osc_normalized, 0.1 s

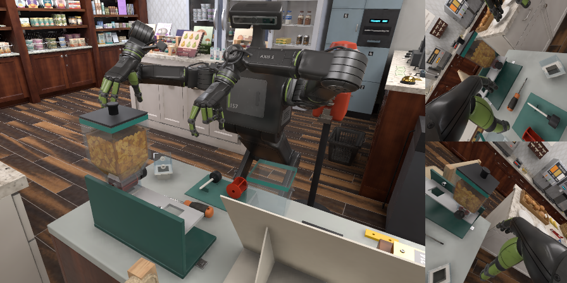R 484 -225 302, 0 0 -100, 100 0 0, 96, tips 15 -12 123, 21 106 124, 4 106 125, -13 107 122, -28 104 102. L 395 23 245, 6 14 -99, -91 41 0, 77, tips 15 -1 125, 24 -93 125, 6 -93 125, -10 -40 66, -22 -39 60. Base. Camera 1038 441 563, -77 -48 -43, -54 84 2

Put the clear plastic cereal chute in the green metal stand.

[0.000, -0.002, 0.000, 0.000, 0.000, 0.000, -1.00, 0.000, 0.000, 0.000, 0.000, 0.000, 0.000, 0.000, 0.000, 0.000, 0.000, 0.000, 0.000, 0.000, 0.000, 0.000, 0.000, -0.136, -0.061, 0.017, 0.001, -0.058, -0.61, 0.000, 0.000, 0.000, 0.000, 0.000, 0.000, 0.000, 0.000, 0.000, 0.000, 0.000, 0.000, 0.000, 0.000, 0.000, 0.000, 0.000, 0.000]
